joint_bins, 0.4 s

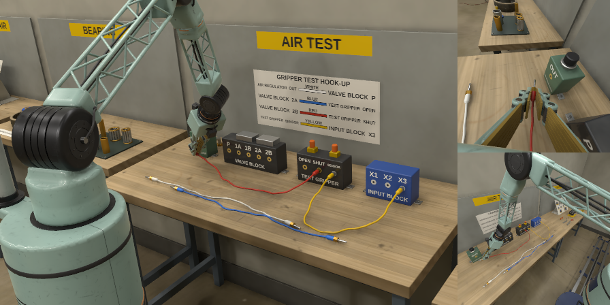R joints -16 64 94 -83 -31 35, 895 423 75, 23 59 -77, 94 -35 1, 12. Torso joints 321. Base. Camera -595 -1039 909, 70 60 -38, 62 -78 -10

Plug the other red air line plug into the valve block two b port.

133 110 166 217 139 81 1 128 128 128 128
